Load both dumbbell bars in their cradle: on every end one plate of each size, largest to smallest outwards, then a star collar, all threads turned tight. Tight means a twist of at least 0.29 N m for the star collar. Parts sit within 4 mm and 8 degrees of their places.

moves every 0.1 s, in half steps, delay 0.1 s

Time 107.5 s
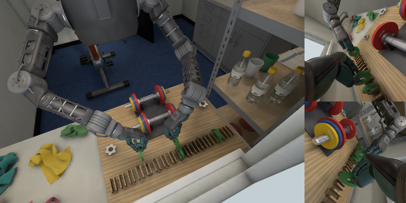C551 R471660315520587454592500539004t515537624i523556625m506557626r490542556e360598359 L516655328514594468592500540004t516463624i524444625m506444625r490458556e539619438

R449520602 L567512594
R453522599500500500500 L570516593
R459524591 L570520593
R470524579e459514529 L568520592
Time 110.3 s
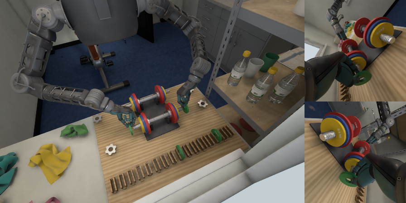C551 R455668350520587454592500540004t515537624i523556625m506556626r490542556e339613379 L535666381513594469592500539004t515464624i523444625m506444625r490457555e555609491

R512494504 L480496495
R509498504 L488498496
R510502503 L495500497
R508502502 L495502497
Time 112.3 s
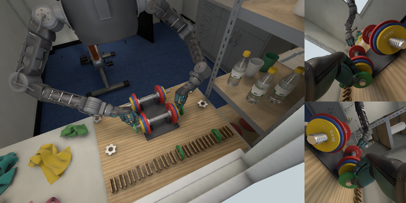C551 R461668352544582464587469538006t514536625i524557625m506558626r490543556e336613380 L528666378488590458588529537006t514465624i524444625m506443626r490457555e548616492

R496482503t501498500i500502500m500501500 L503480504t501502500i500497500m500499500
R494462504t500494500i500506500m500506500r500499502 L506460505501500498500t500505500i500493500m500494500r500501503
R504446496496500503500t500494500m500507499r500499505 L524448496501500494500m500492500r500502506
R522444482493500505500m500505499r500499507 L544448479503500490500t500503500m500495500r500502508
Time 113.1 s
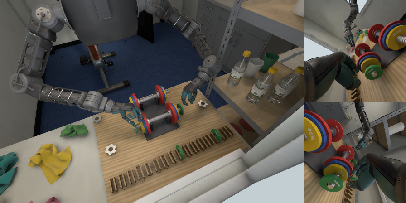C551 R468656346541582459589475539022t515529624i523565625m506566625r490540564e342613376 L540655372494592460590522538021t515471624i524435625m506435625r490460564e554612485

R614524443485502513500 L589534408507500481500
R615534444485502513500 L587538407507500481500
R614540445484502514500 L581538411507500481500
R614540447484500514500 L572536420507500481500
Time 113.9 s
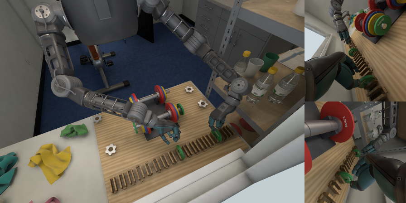C551 R512667323526578443592498540022t515528624i523565625m506566625r490540566e396611370 L571667341513594468592501539021t515471624i524435625m506435625r490460566e551610442

R525512486e543476504
R511506492e520482496
R503502495e504490496
L500500500
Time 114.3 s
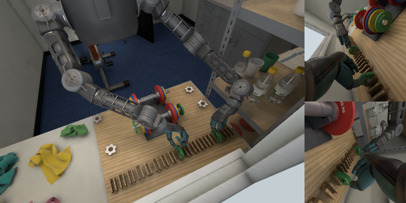C551 R519670320525577441592501539022t515528624i523565625m506566625r490540566e407607372 L572668340514594468592500540021t515471624i524435625m506435625r490460566e550609440

hold
hold
R500510500 L500508496
R500518500e508496502 L500518496
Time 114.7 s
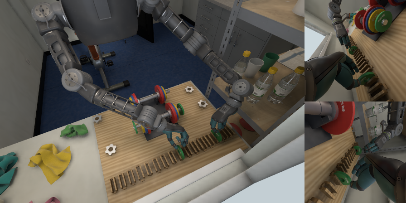C551 R519670320525577441592500539022t515528624i523565625m506566625r490540566e407606372 L573668340514594468592500540021t515471624i524435625m506435625r490460566e550609440

R502528501e514492503 L500528496
R501530498t500505500i500496500m500495500e516492504 L501532498t500496500i500504500m500504500
R500528500e516498508 L500528500
R500520500t500505500i500496500m500495500e512500508 L499522502i500505500m500505500
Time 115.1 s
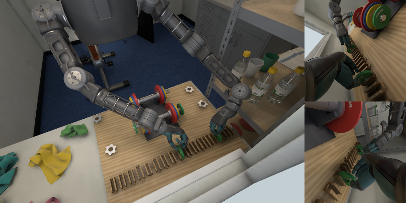C551 R519676320525577441592501539017t515531625i523563625m506563625r490540566e410605372 L573673340513594468592500540017t515469624i524437625m506437625r490460566e549609438

R499512502t500505500i500495500m500495500 Lt500497500i500505500m500505500
Rt500505500m500495500 Lt500497500i500505500m500505500
Rt500505500i500495500m500495500 Lt500497500i500505500m500505500
Rt500501500i500498500m500499500 Lt500497500m500505500
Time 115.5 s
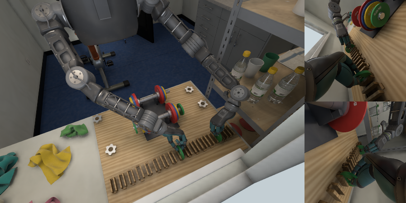C551 R519678320525577441592500539007t515536625i524558626m506558626r490540566e411606373 L572675340513594468592500540008t515466624i524443626m506443625r490460566e548610437

Rt501508497i499497499m500497498r500500499 Lt500498499i499502499m500501499
Rt502515494i499494497m500494496r500500497 L502502501t501491497i499505498m500504497r500499498
Rt502520492i498492496m499491495 Lt502484495i498508497m500507496r500500497
Rt502518493r500500497 Lt502483494i498509496m500508496r500500497
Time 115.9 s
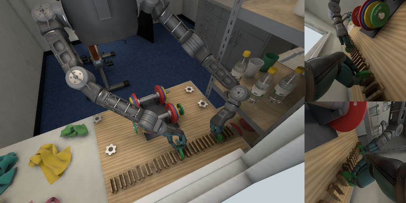C551 R519678320525577441592501539005t515537624i524557625m507557625r490540564e411606373 L573675340514594468592500540005t515464624i524444625m506444625r490459565e548610437

R502494501i498491497m499491496r500500497 L500494500i498510496m499509496r500500497
R502486501 L500488500r500500497
R503468499r500500497 L501468498r500500497
R501452498e476480472 L501452498r500500497
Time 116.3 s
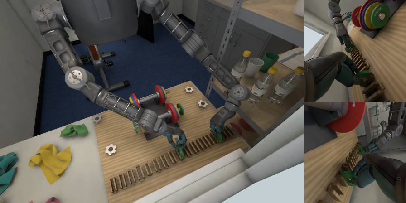C551 R519676320525577441592500539004t515538624i523557625m506557625r490540561e411605373 L572674340514594469592500540004t515464624i524444625m506444625r490460561e548610437

R495444502r500501497e465478467 L498452504
R484448505 L493464514i498509497r500499497
R462450519 L476476535
R441446529r500501499 L460484558502500501500
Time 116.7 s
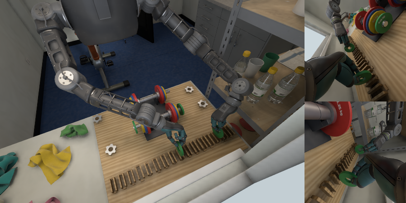C551 R518667321525577441592501539004t515538624i523557625m506557625r490541558e404602367 L572666341514594468592500540004t515464624i524444625m506444625r490459558e551609442

R419440536504500500500 L444490581507500504500r500499499
R408438541510500503500 L434492597513500506500
R402438545511500505500t501517494r500501499 L431490602514500507500e524490604
R399442546513500506500 L430492604516502508500e522478598
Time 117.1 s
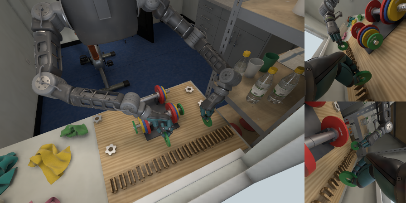C551 R500654329524579444592500539004t515538624i523557625m506557625r490542557e383602361 L559664359512596474592499540004t515464624i524444625m506444625r490458556e555612461

R395450548513500506500 L431494606518502509500e521470591
R394458552513498506500 L429496606518500509500
R395474562514498507500 L430496604516500508500
R402488572515500505500 L430496604516500508500
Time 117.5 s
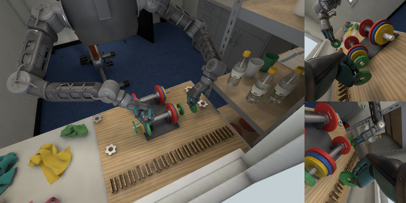C551 R481645338521584450592500539004t515538624i523557625m506557625r490543556e361598359 L546663378508598484592500540004t515464624i524444626m506444625r490458556e559607480

R408502581515500505500 L430500604518500509500
R412516586513500506500 L430506604518500509500
R417532586513500506500 L432512596514500507500
R420546583514500507500 L439514586511500505500
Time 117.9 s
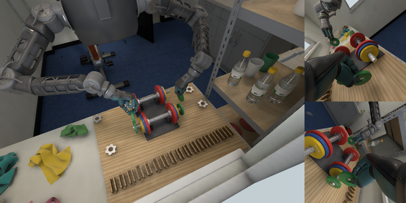C551 R460646356518589458592500539004t515538624i523557625m506557625r490543556e343597364 L530664402502600496592500540004t515464624i524444626m506444625r490458556e562596495

R426558581514500507500 L453510566
R432564578513500506500 L468506547
R446566576510500503500 L483502525
R462560572505500503500 L494502513
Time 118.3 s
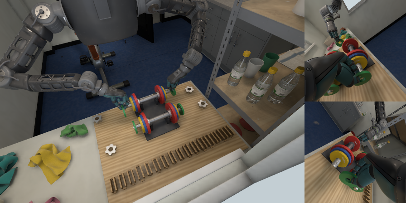C551 R445658373514593467592500539004t515538624i523557625m506557625r490543556e330598373 L520666414500600499592500540004t515464624i524444626m506444625r490458556e562587502

R479546561504500502500
R491530545
R496514525
R501506512
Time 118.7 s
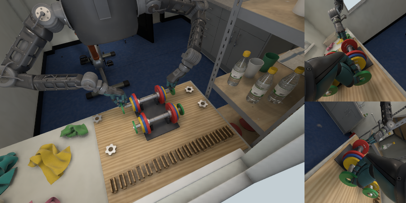C551 R441667384513594469592500539004t515538624i523557625m506557625r490543556e326602380 L520666415500600499592500540004t515464624i524444626m506444625r490458556e562587503

hold
hold
hold
R505496503501500494500 L489494495501500503500
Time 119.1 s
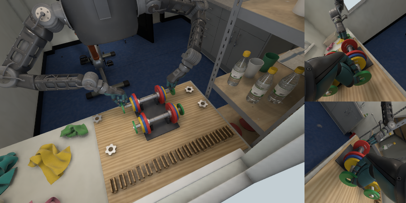C551 R441667385513594469592500539004t515538624i523557625m506557625r490543556e326603380 L520666415500600500592500540004t515464624i524444626m506444625r490458556e562587503

R512494508504500488500 L479492489499500506500
R512496508 L479494489
R509500504e504500496 L487498494
R507502504 L495500497
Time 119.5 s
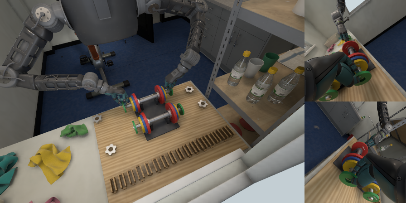C551 R443667386518594470592495539004t515538624i523557625m506557625r490543556e325603381 L516666414497600499592503539004t515464624i524444626m506444625r490458556e562589502

R505502503 L495502497
R505502503 L494504499
R507502504 L493502496
R509502504 L493500496
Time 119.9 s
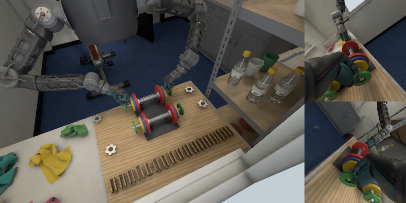C551 R444667387518594470592495539004t515538624i523557625m506557625r490543556e327604380 L515666413497600499592503540004t515464624i524444626m506444625r490458556e561590502

R511502505 L491500496
R511502505
Lt501483494i498509496m500506497r500499500
L497500501
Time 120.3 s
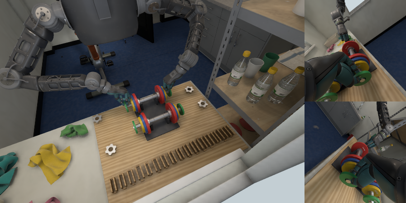C551 R445667387518594470592495539004t514536624i523556625m506555625r490543556e328605380 L514666412497600499592503540004t515464624i524445625m506445625r490458556e561591501

hold
R501502503501500498500 L497500501499500502500
R501502503504500491500 L499500502496500509500
R502502501508500484500 L499500502494500517500
